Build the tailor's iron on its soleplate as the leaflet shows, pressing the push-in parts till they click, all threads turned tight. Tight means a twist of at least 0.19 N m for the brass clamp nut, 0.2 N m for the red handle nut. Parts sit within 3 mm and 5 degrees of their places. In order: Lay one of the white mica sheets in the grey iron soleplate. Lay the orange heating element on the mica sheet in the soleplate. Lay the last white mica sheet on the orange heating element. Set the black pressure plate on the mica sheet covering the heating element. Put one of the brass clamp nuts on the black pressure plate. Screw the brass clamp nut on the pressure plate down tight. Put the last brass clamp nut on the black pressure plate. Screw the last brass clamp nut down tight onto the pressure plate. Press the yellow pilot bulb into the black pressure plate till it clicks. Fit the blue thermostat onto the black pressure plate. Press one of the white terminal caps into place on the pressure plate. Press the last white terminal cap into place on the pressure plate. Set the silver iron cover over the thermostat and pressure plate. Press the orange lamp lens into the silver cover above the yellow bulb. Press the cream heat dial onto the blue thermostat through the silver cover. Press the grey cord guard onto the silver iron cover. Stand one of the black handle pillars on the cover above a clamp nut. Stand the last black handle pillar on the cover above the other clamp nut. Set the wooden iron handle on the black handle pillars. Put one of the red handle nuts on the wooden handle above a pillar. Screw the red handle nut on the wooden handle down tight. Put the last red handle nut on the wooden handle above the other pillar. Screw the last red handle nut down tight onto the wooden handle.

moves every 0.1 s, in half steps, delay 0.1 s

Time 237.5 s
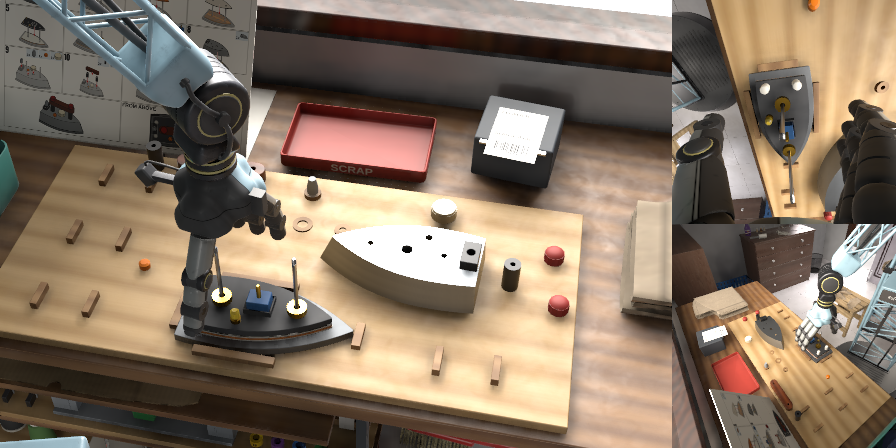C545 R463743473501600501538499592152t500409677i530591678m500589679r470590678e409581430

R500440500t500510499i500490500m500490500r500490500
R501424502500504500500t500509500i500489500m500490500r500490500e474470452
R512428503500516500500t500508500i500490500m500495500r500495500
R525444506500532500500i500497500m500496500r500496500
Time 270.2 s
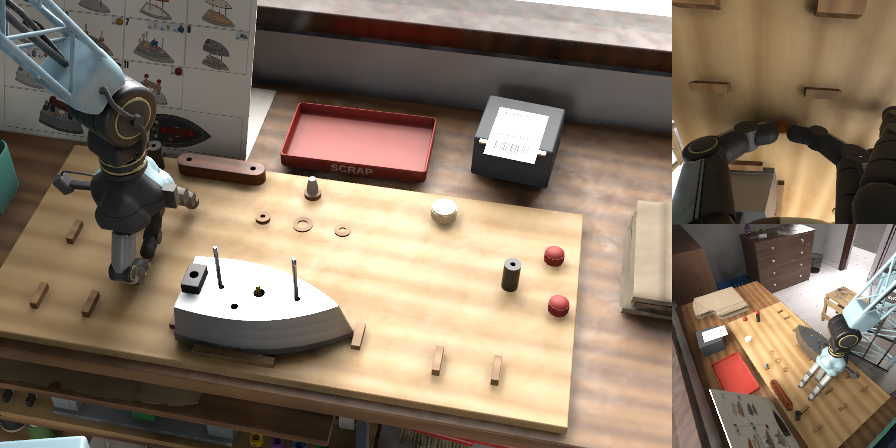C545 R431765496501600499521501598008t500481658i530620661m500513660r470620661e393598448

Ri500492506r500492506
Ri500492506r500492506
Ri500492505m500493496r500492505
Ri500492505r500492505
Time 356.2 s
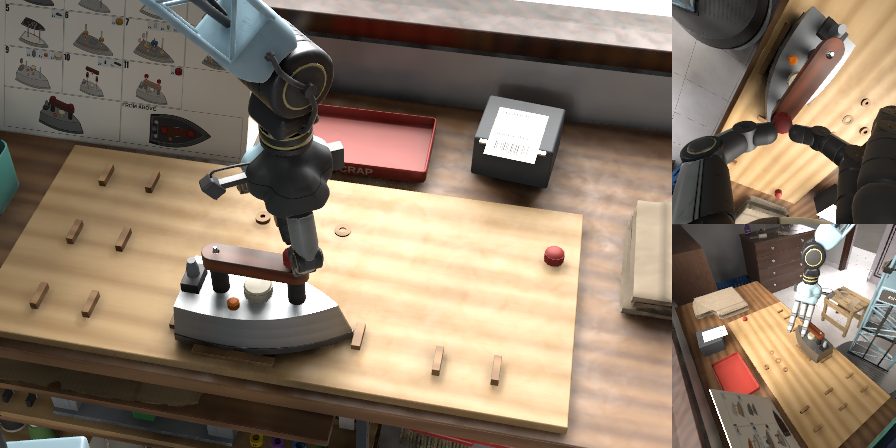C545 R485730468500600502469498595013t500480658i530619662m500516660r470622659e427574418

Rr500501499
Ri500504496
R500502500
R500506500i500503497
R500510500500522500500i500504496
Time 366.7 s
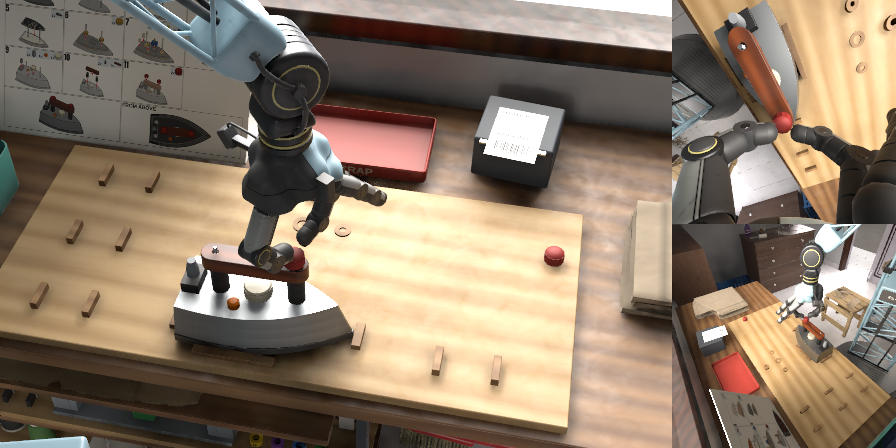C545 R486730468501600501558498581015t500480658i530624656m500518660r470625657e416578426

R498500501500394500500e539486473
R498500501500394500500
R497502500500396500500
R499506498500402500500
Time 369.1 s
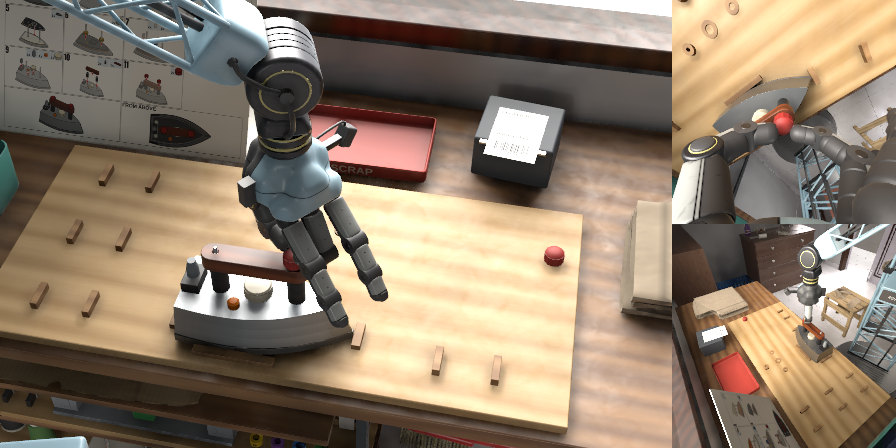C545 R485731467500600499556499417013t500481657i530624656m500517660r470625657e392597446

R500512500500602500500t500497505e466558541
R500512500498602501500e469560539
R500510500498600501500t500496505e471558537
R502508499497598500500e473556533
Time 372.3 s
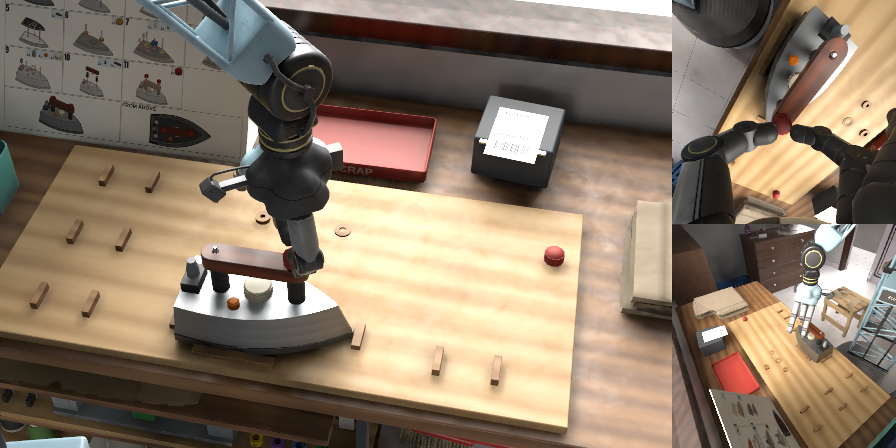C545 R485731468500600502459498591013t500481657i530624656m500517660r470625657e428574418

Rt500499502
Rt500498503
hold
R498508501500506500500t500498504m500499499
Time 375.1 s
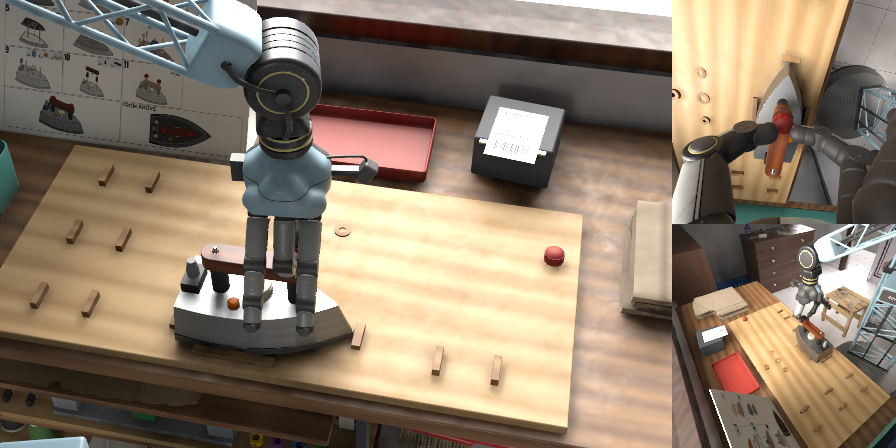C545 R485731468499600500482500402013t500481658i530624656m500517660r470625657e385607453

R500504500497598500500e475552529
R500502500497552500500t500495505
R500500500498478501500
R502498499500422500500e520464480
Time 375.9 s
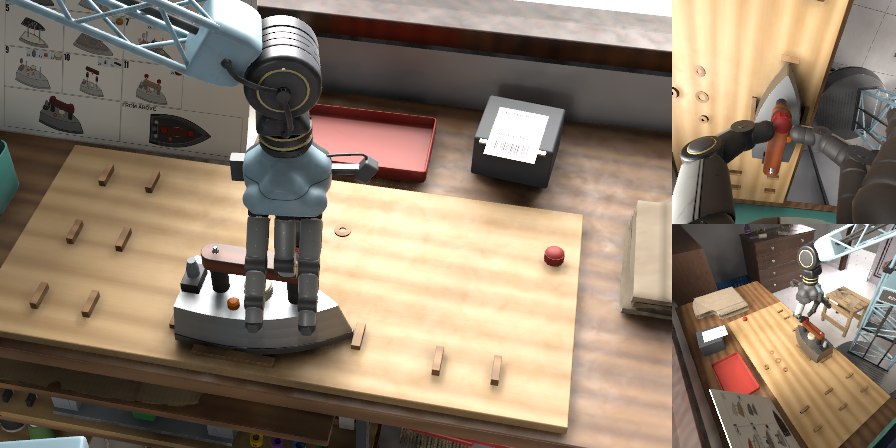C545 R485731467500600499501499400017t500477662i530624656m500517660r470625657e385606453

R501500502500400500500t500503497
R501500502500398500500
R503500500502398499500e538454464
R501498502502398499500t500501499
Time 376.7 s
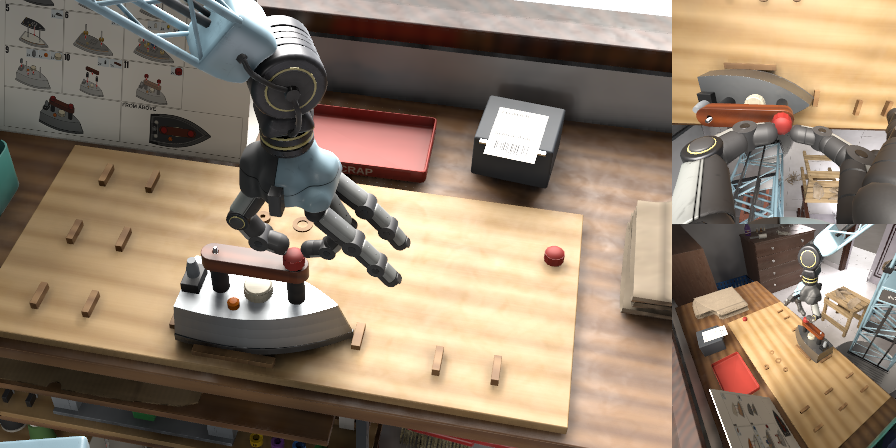C545 R486731468501600500599499486014t500480658i530624656m500517660r470625657e401588438

R498500501500396500500
R501500502500394500500
R501500502500394500500e543474465
R498498501500394500500
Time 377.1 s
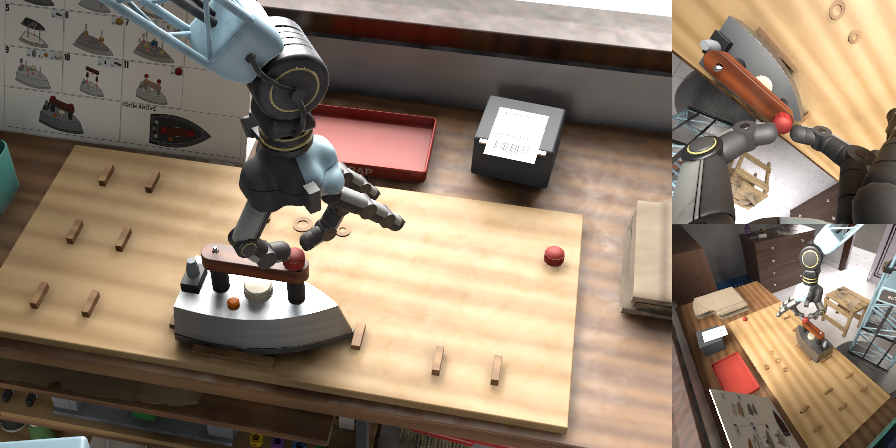C545 R486731468501600501583498556014t500480658i530624656m500517660r470625657e411581431

R497498500500394500500
R498500501500392500500
R498500501500392500500
R498500501500394500500e538488474
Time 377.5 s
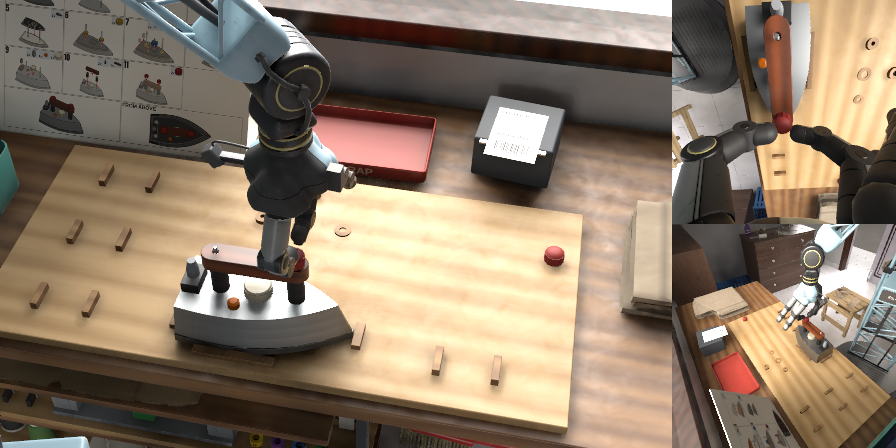C545 R486731468501600501522498597014t500480658i530624656m500517660r470625657e419577424

R499502498500396500500
R497506500500396500500
R498508501500434500500
R500510500501512502500
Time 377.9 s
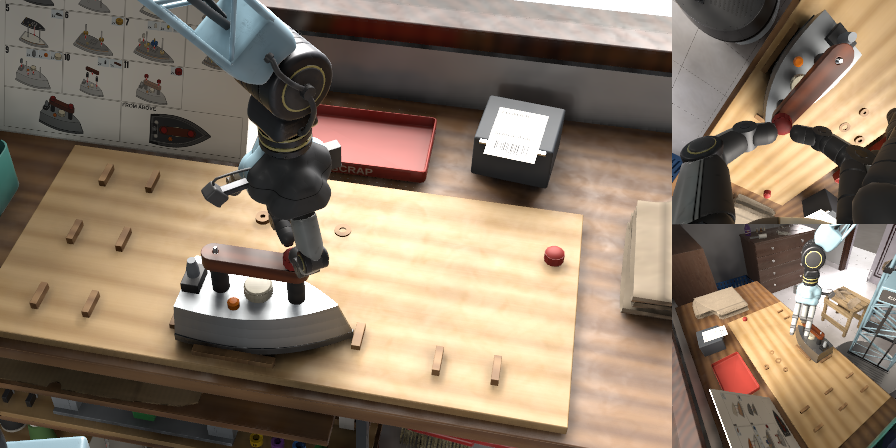C545 R485731468500600502452499588014t500480658i530624656m500517660r470625657e427574419

R501514502501578502500
R500512500500606500500e461516537
R498510501500610500500e453520541
R498510501500612500500t500500503
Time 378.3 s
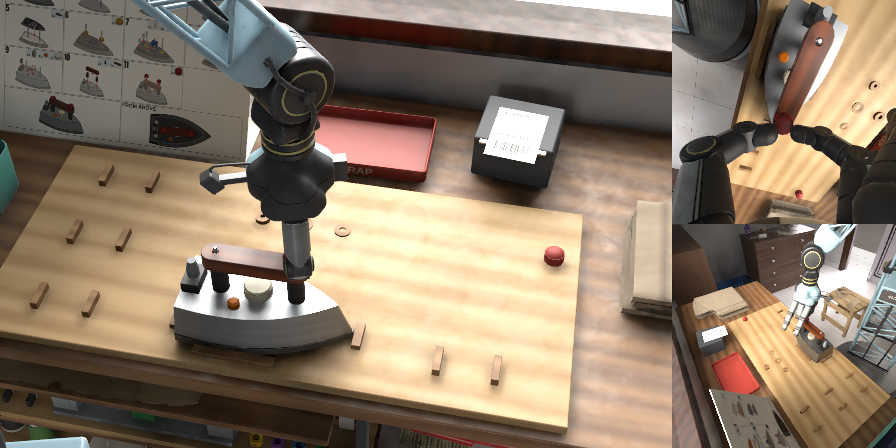C545 R486732468501600502498498600014t500481656i530624656m500518660r470625657e425576421

R498510501500612500500m500500501
R498510501500610500500t500499504
R498510501500610500500e451528542
R501510502500610500500t500499505m500499500e448532544
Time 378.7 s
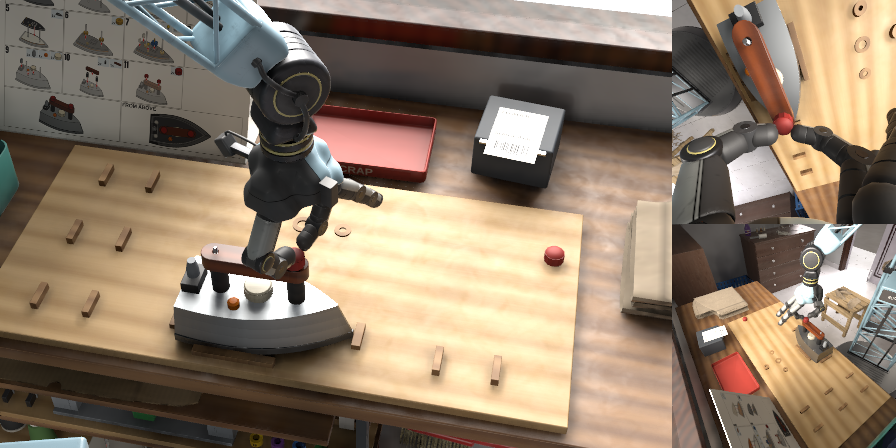C545 R486732468501600501567498574014t500481656i530624656m500518661r470625657e416579427

R500510503500610500500e448536547
R500510503500610500500t500498505
R502510503499608498500t500498505m500498499
R501510502499606498500t500498506
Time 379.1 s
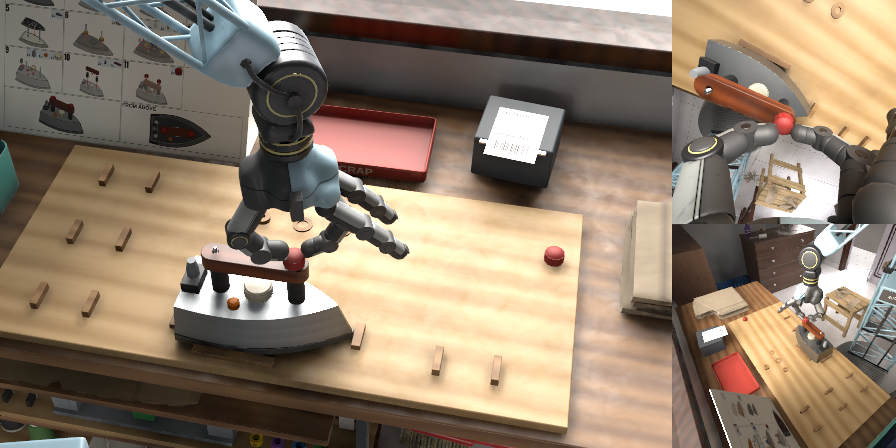C545 R485732467501600501600499508014t500481656i530624656m500518661r470625657e406584435

R501512502499606498500t500497506e451548547
R503512500500606500500e452552549
R503512500499604498500e452556549
R503512500499602498500e457554545
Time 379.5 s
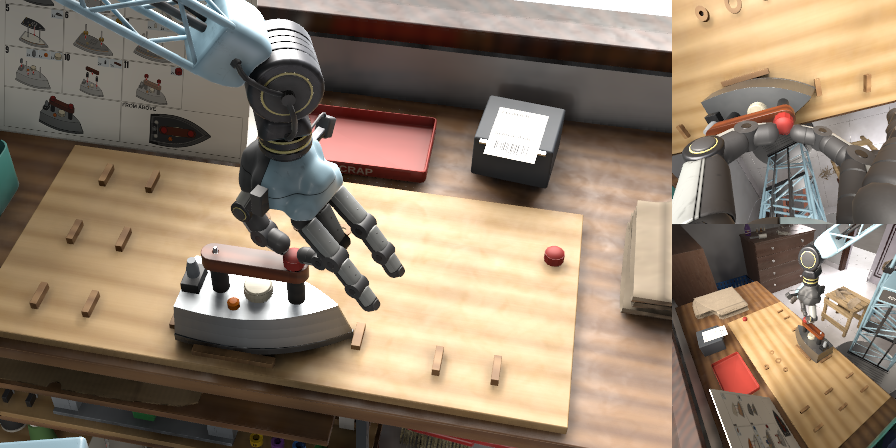C545 R485731467500600500581500441013t500482657i530624656m500518660r470625657e397592442

R503512500499602498500t500496506e460556543
R503514500497602500500e465558544
R502514499497600500500m500501500e466558541
R502514499498600501500t500495506e467558540
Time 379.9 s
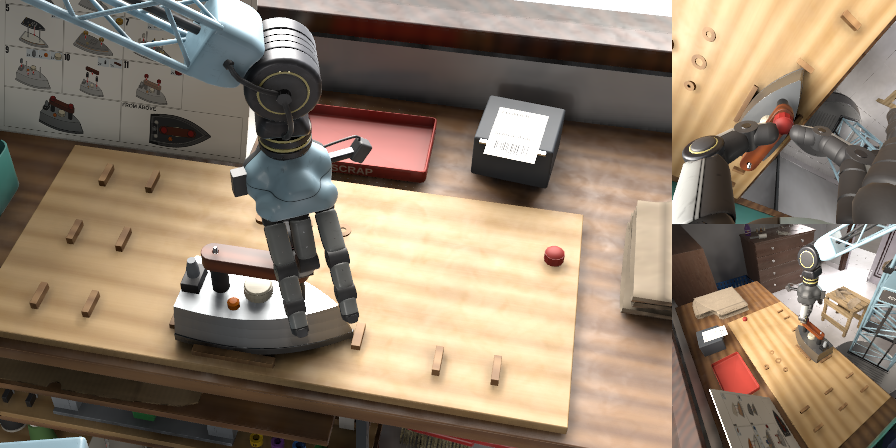C545 R485731467500600499524499403012t500481657i530624656m500517660r470625657e389601449

R502514499500600500500e469560539
R502510499498600501500
R500506500497600500500
R500504500498590501500
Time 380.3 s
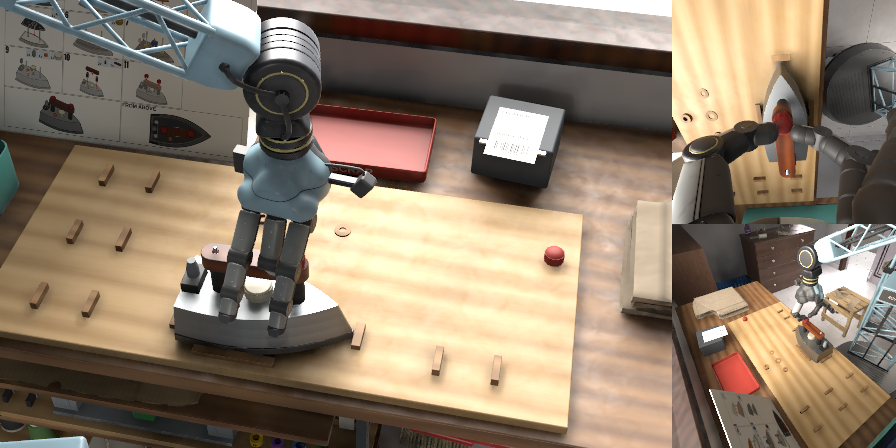C545 R485731468499600500458499409014t500481658i530624656m500518660r470625657e383611455

R500504500498556501500t500495505e486534518
R500506500500524500500t500495504
hold
Rt500496503
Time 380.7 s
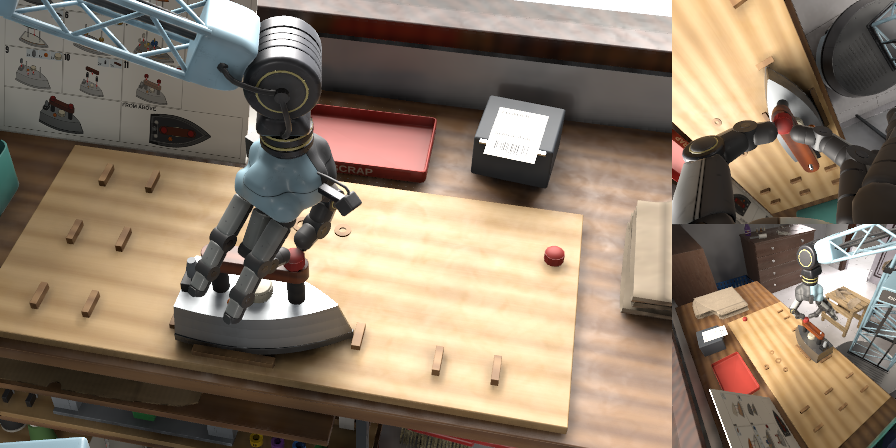C545 R485731467499600500430499428015t500480660i530624656m500518660r470625657e379617458

R500508500498500501500t500496502
R500506500498478501500
R499502498498442501500t500497502
R499498498500416500500e519458478
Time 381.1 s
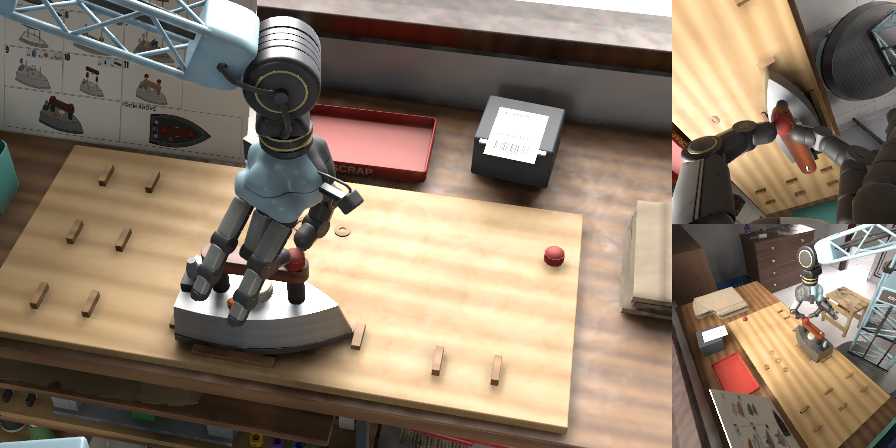C545 R485731467499600499438499422016t500479659i530624656m500518660r470625657e380616458

R500498500500404500500t500499501
R501500502500402500500
R503498500500402500500t500502498e528454471
R503498500500402500500t500503498
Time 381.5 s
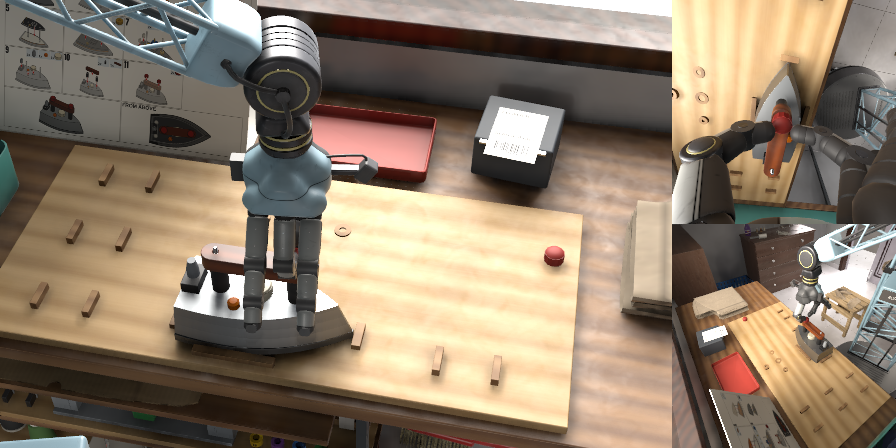C545 R485731467500600499499499400018t500477661i530624656m500518660r470625657e385607453

R501498502500402500500t500503498
R501500502500400500500
R503500500502398499500e538454464
R501500502502398499500t500501499
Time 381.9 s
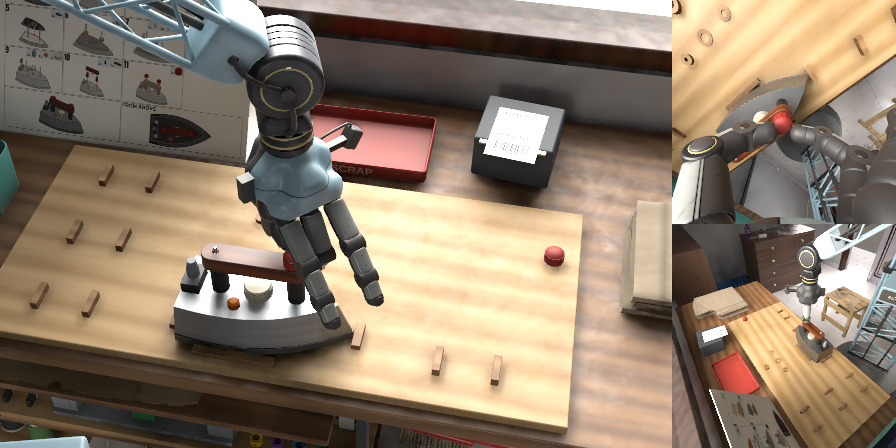C545 R486731467501600499564499423015t500480659i530624656m500518660r470625657e392597446

R501498502500398500500
R503498500500398500500
R503500500500398500500e544462462
R500500500500398500500
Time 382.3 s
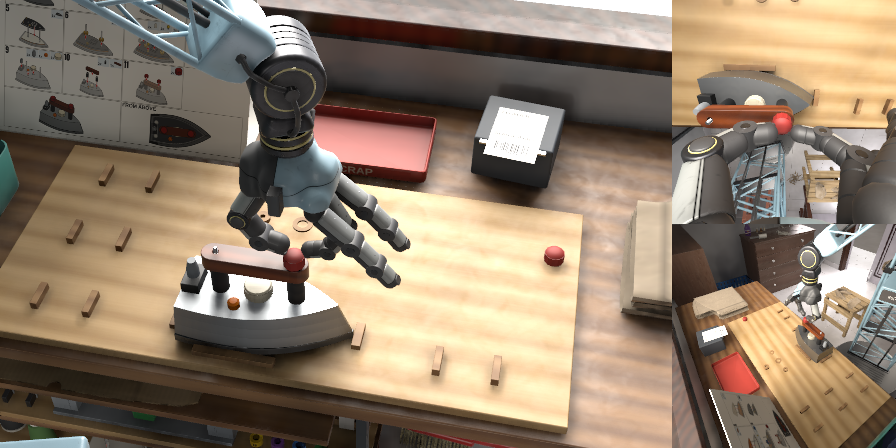C545 R486731468501600500599499484014t500480658i530624656m500518660r470625657e401588439

R498500501500396500500
R498498501502394499500
R500500500500394500500e543472465
R498500501500394500500
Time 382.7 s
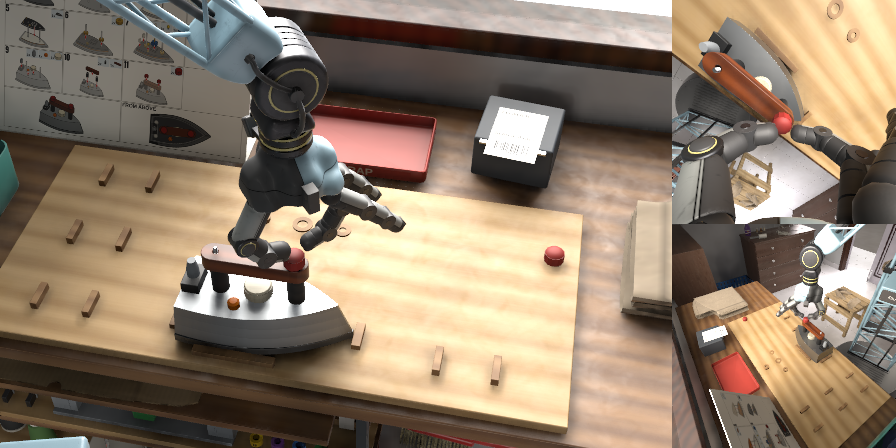C545 R486731468502600501584498554014t500480658i530624656m500518660r470625657e410581431

R500500503500394500500
R498500501500392500500
R499498498500392500500e540484470
R497500500500394500500
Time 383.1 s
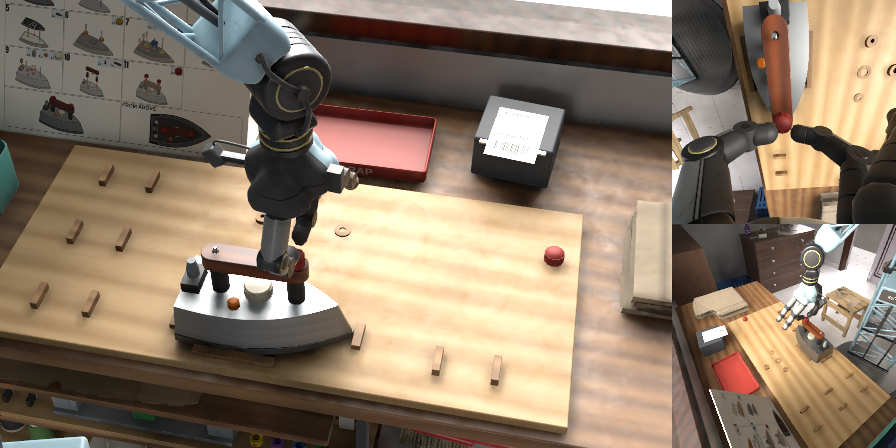C545 R486731468501600502524498597014t500480658i530624656m500518660r470625657e419577424

R497502500500396500500
R497506500500396500500
R498508501500428500500
R500510500500504500500
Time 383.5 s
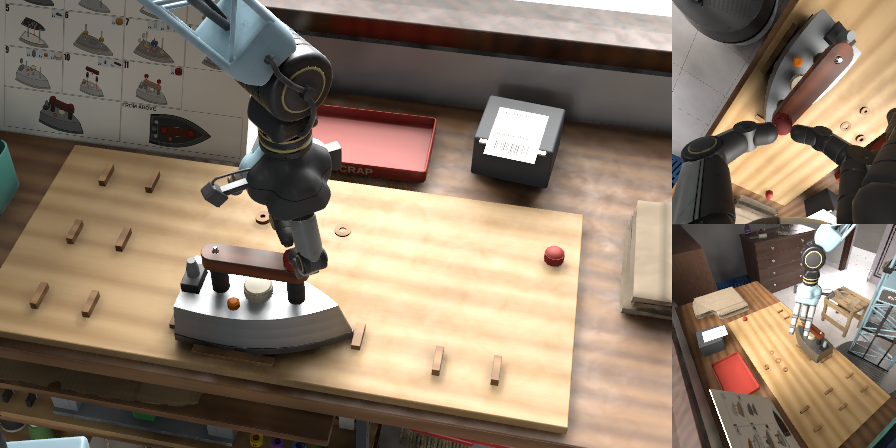C545 R485731468500600502453499589014t500481657i530624656m500518660r470625657e427575419

R501512502501572502500e476514531
R501512502501604502500e462518539
R500510503500610500500t500499503m500499500
R498510501500612500500
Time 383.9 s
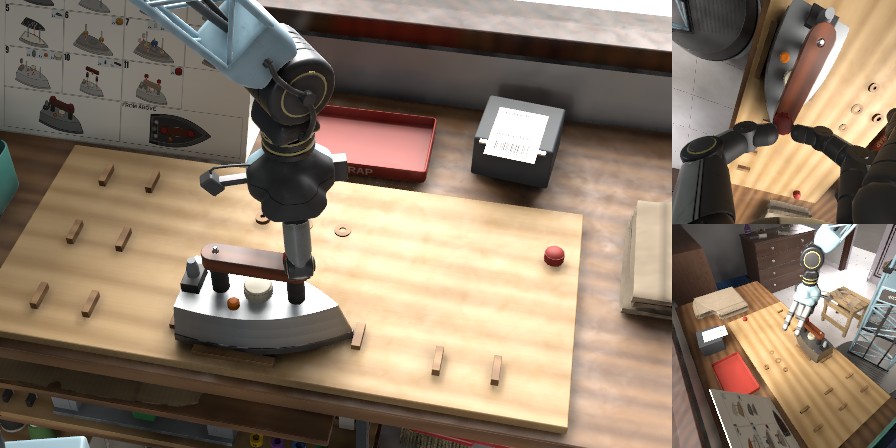C545 R486732468500600502496498600014t500481655i530624656m500518660r470625657e425576422

R498510501500612500500t500498504
R498510501500612500500
R500510503500610500500t500498505e450530543
R500510503500610500500e448532544
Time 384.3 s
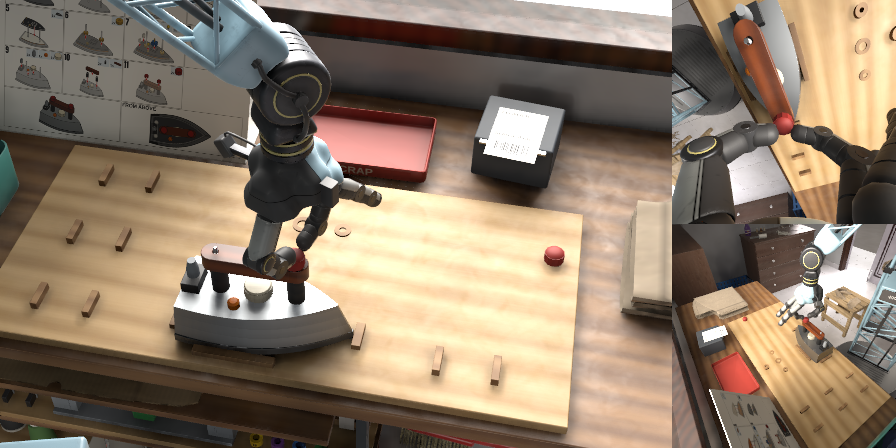C545 R486732468501600501566498575014t500481656i530624656m500518660r470625657e416579428

R501510502500610500500e448536547
R501510502500610500500t500497506
R501510502499608498500m500498500
R501510502499606498500t500496506m500499500
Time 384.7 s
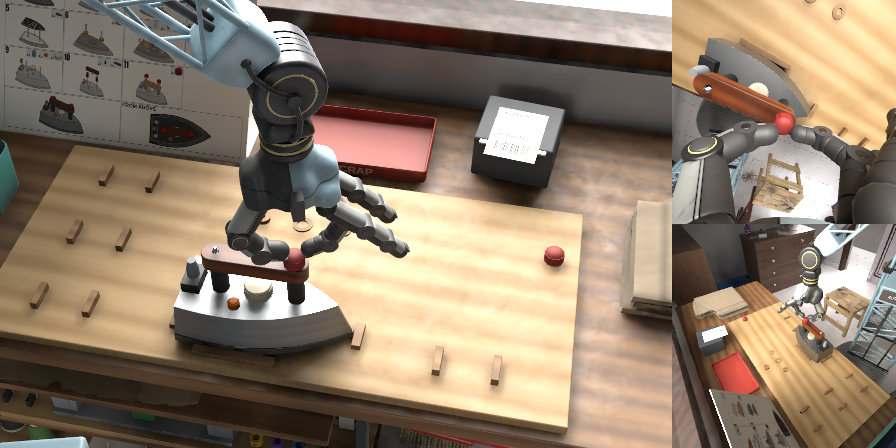C545 R486732467501600501599499510013t500481656i530624656m500518660r470625657e406585435

R501512502499606498500e449548549
R501512502500606500500e452552549
R501512502499604498500e453556548
R501512502499602498500t500495506e457556545
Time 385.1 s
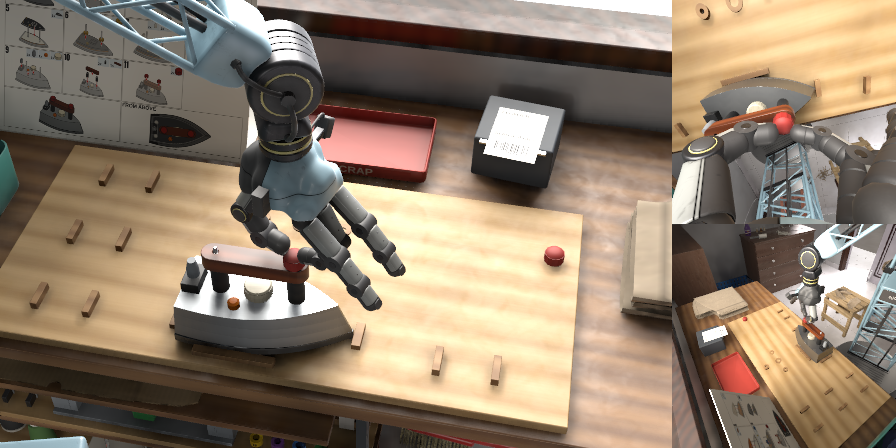C545 R485732467500600500582500442013t500481657i530624656m500518660r470625657e397592443

R500512500499602498500e458556544
R500512500499602498500e461558542
R500512500498602501500t500495506e466558541
R500514500498602501500e469560539
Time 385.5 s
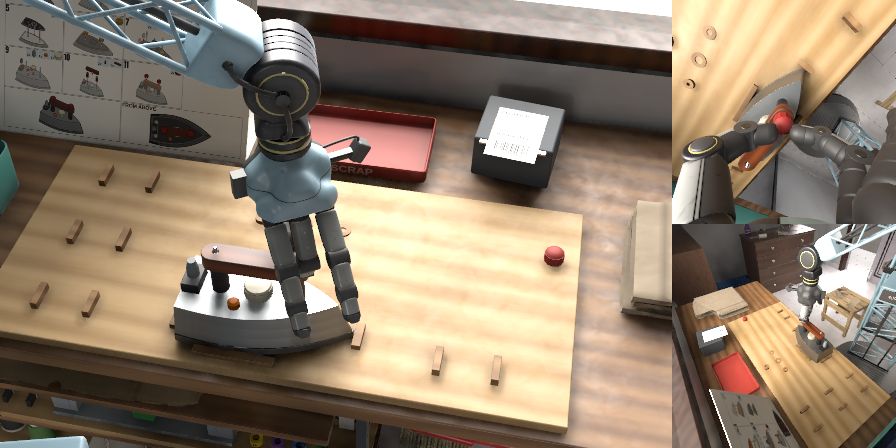C545 R485732467500600500526499403013t500481657i530624656m500517660r470625657e388601449

R500514500498600501500t500494507e471560537
R500512500497600500500
R500508500497598500500
R500504500498586501500
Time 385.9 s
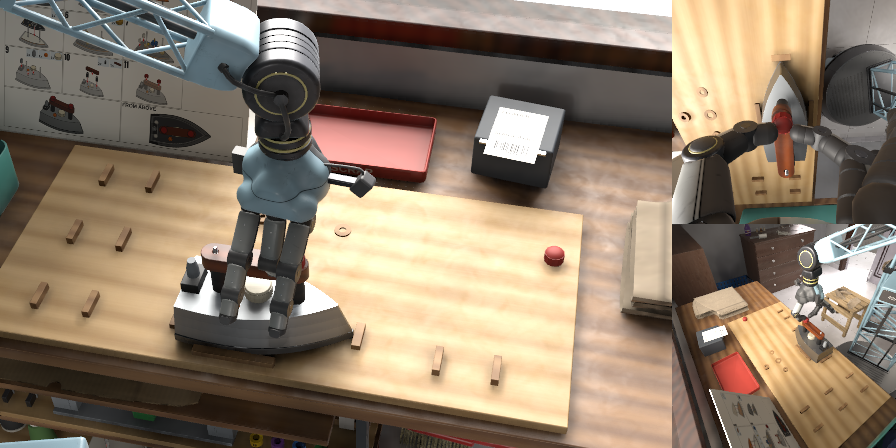C545 R485731467499600500459499409013t500481658i530624656m500517660r470625657e382611455

R502502499498524501500t500494506e496516511
R503500498500456500500
R502500499500414500500t500496504
R502500499500404500500t500496503e525456476
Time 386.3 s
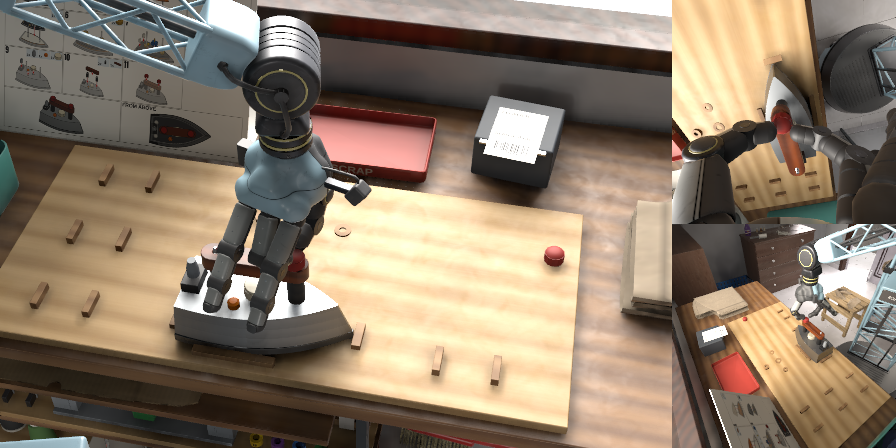C545 R485731467500600499456499410015t500479661i530624656m500517660r470625657e381613457

R501502502500402500500t500498501
R501500502499402498500t500500499
R501500502500402500500t500501498
R501500502500400500500t500502497e533456467
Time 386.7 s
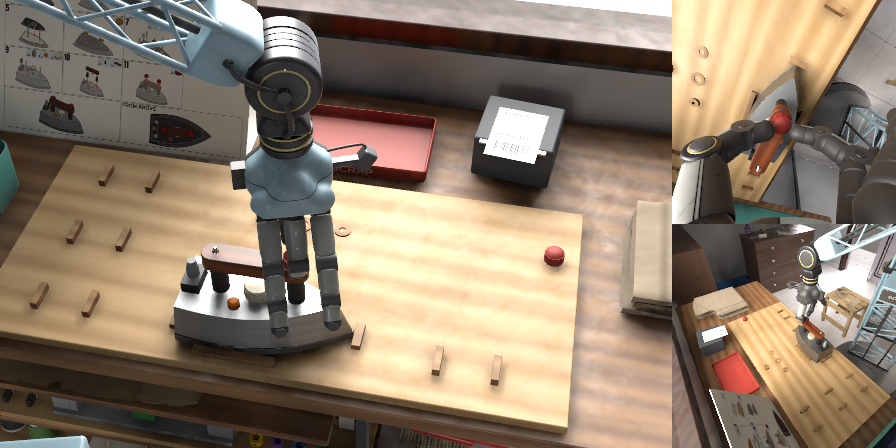C545 R485731467500600499523499403018t500476662i530624656m500517660r470625657e387604451

R502498503500398500500t500503497
R503498500500398500500t500503497
R501498502502398499500e539454463
R503500500502398499500
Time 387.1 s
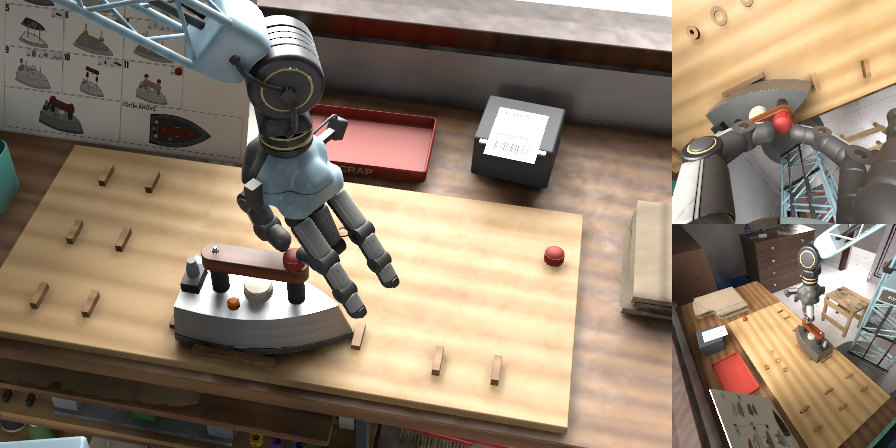C545 R486731467501600499581499441015t500479659i530624656m500517660r470625657e394594444

R500500503500398500500
R501500502500398500500
R501500502500398500500
R500500500500396500500e544468462
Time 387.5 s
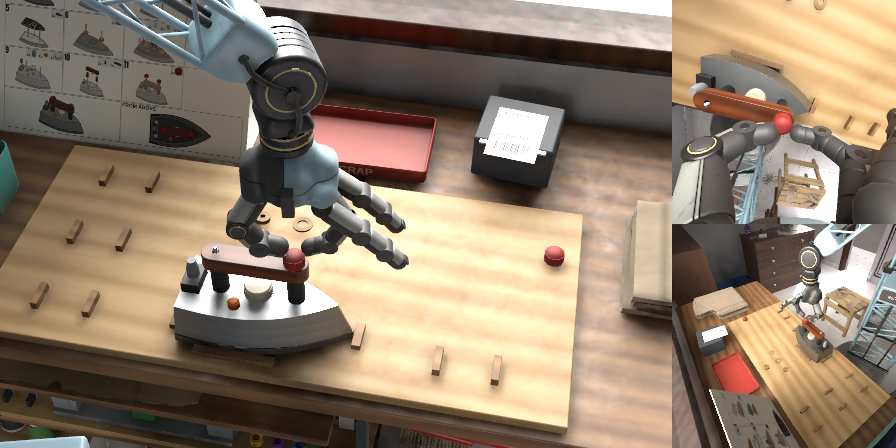C545 R486731468501600500600499509014t500480658i530624656m500517660r470625657e403586437

R498498501500394500500
R498500501500392500500
R498500501500394500500
R500500500500394500500e543480467
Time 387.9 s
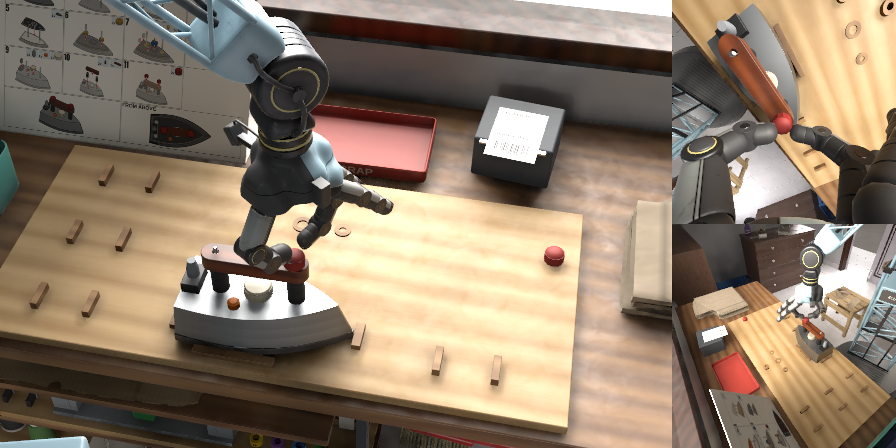C545 R486731468501600501567498574014t500480658i530624656m500517660r470625657e413580429

R498500501500394500500
R497500500500394500500
R497500500500394500500
R499506498501394502500e542492479
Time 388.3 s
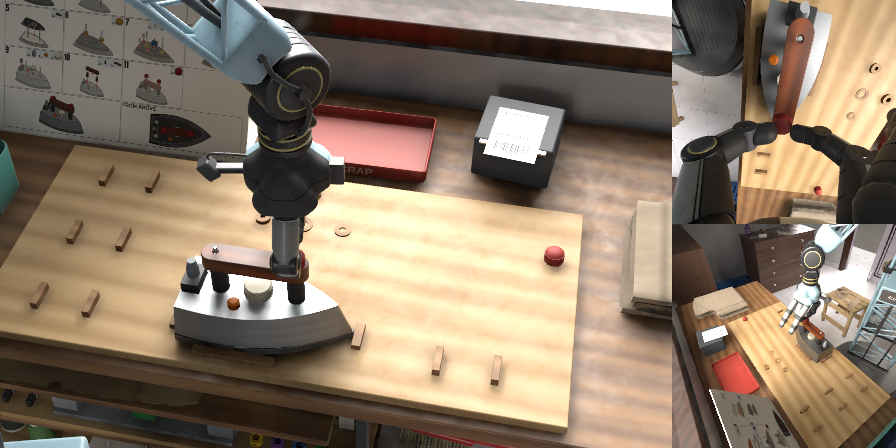C545 R485731468501600501499499600014t500480658i530624656m500517660r470625657e422576422

R499514498501398502500
R500514500500426500500
R500512503500466500500
R500510503500492500500
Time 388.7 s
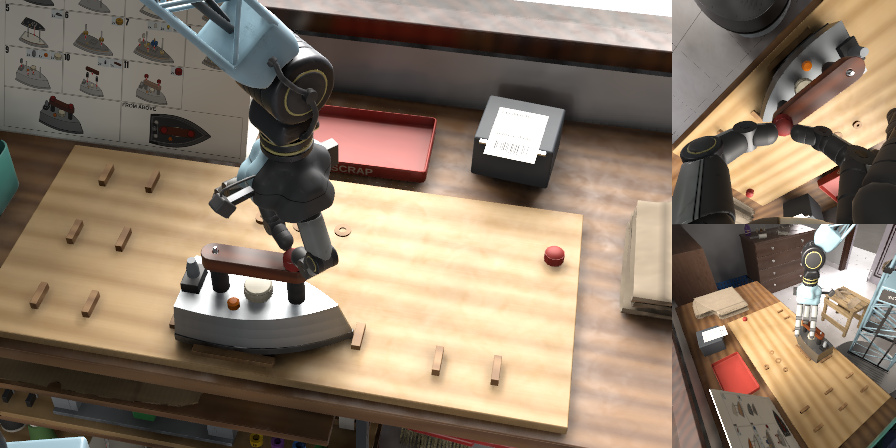C545 R485732468500600502442499581014t500481656i530624656m500518660r470625657e429575418

Rt500500502
Rt500500503
R500510503500514500500
R500510503500552500500
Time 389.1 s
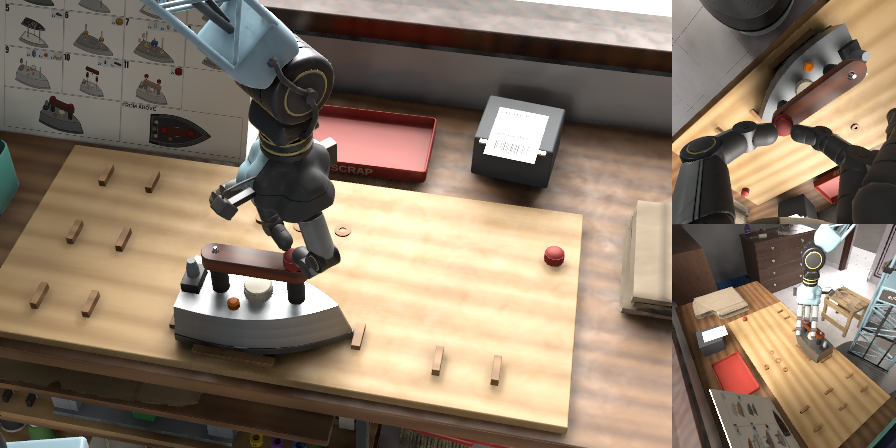C545 R485732468500600502441498581014t500481656i530624656m500518660r470625657e430574418

R501510504500588500500t500499504m500499499
R500510503500606500500
R500510503501610502500e459520539
R498512501501612502500t500499505
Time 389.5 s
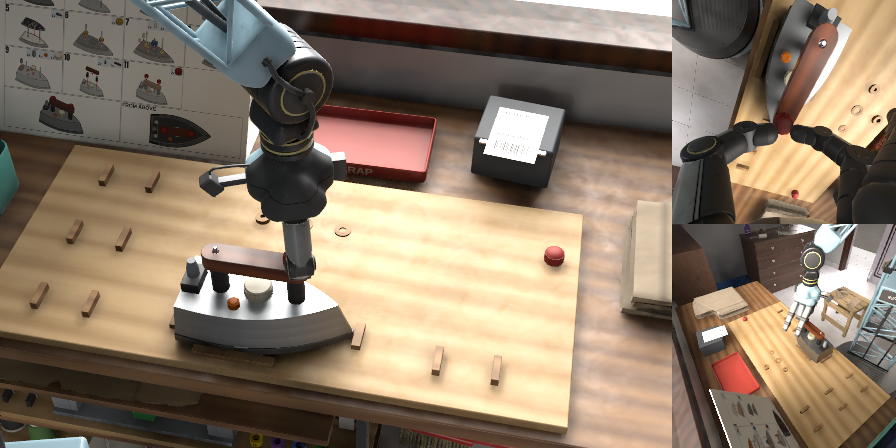C545 R486732468501600502494498600014t500481656i530624656m500518660r470625657e425576421

R500512503500612500500
R500512503500610500500
R500512503500610500500t500498505
R500512503500610500500e449532546
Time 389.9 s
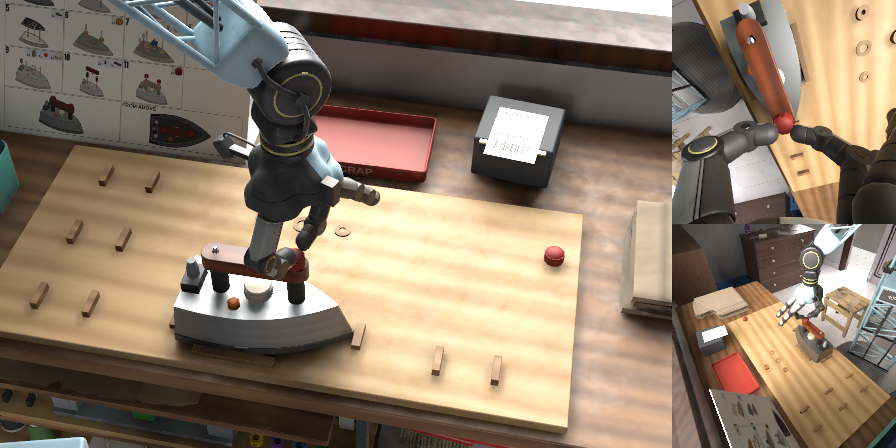C545 R486732468501600501564498577013t500481657i530624656m500518660r470625657e416579428

R500512503500612500500e445538549
R500512503499610498500t500497505m500499500
R501512504499608498500m500499501
R501512502499606498500t500496506
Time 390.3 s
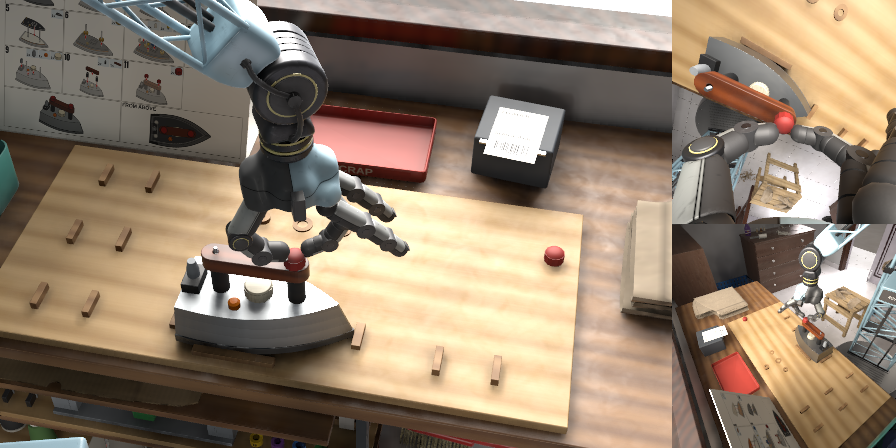C545 R486732467501600500599499512013t500482657i530624656m500518660r470625657e406585435

R501512502499606498500e451546547
R501514502499606498500e452552549
R501514502499606498500e453554548
R501514502499604498500t500496505e457556545
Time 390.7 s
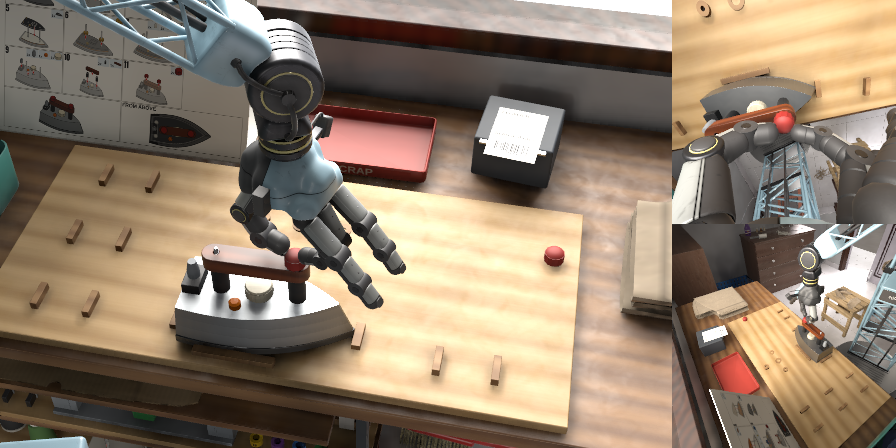C545 R485732467501600499583499444014t500481658i530624656m500518661r470625657e397592443

R502514499499602498500m500498499e458556544
R503514500499600498500t500496505e463558543
R503514500500602500500m500499499e466560541
R504514499500602500500e470560540
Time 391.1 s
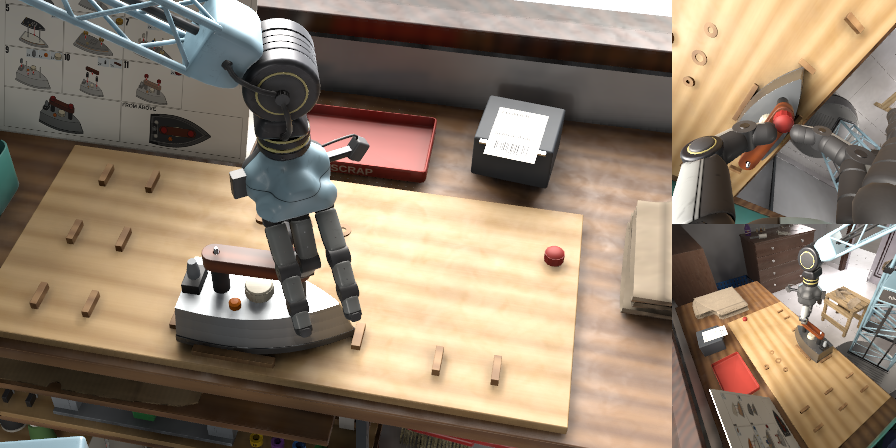C545 R485732468500600499528499404014t500480658i530624656m500517660r470625657e389601450

R503514498498602501500t500498505e472560539
R500512497498600501500e474558535
R499508498498600501500t500498504e474556532
R499504498498590501500t500498504
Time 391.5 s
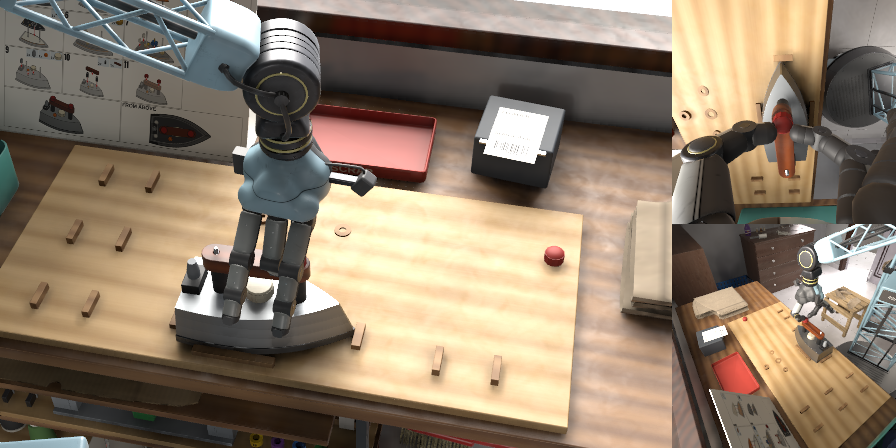C545 R485732468500600500461500408014t500480658i530624656m500517660r470625657e382611455

R500502497498532501500
R500500497498462501500t500499502
R500500497498416501500e520464480
R500502500497404500500
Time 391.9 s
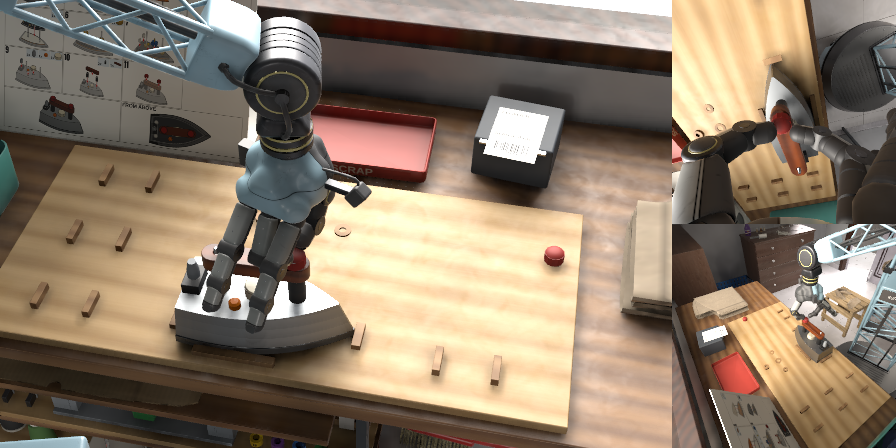C545 R485731467499600500454499411015t500479660i530624656m500517660r470625657e381613457

R500502500499402498500
R500502500500402500500t500501500e528452471
R502502499500402500500
R501502502500402500500
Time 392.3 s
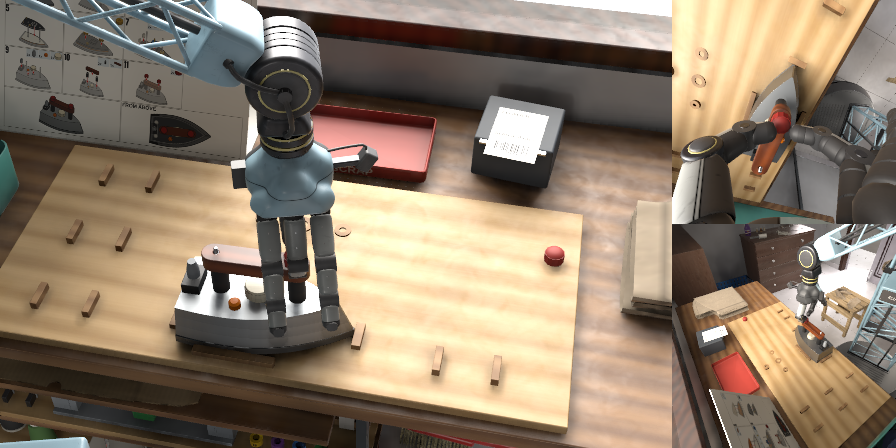C545 R485731467500600499521499402015t500479660i530624656m500517660r470625657e386604451

R500500503500400500500t500501500e533454467
R501500502500400500500t500501500
R501500502502400499500t500501499
R501500502502400499500e541458461
